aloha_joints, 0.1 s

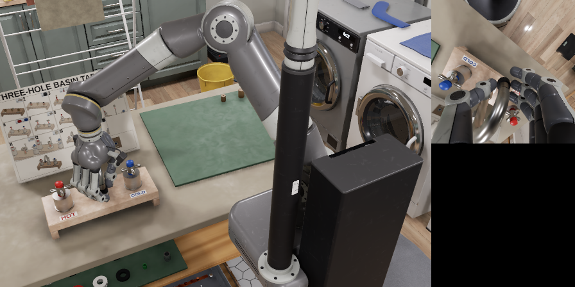R joints -24 30 32 99 -37 66 -76, 419 418 169, 0 0 -100, -53 85 0, 28, tips 0 -25 175, 30 22 177, 0 26 178, -30 22 177. Torso joints 813. Base. Camera -586 558 1054, 71 -35 -61, -45 -89 -2
[-0.427, 0.530, 0.563, 1.732, -0.641, 1.144, -1.326, 0.18, 0.000, -0.025, 0.175, 0.030, 0.022, 0.177, 0.000, 0.026, 0.178, -0.030, 0.022, 0.177, 0.813, 0.000, 0.000, 0.000]

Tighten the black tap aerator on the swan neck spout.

[-0.492, 0.508, 0.475, 1.735, -0.579, 1.130, -0.920, 0.18, 0.000, -0.025, 0.175, 0.030, 0.023, 0.177, 0.000, 0.025, 0.178, -0.030, 0.022, 0.177, 0.813, 0.000, 0.000, 0.000]
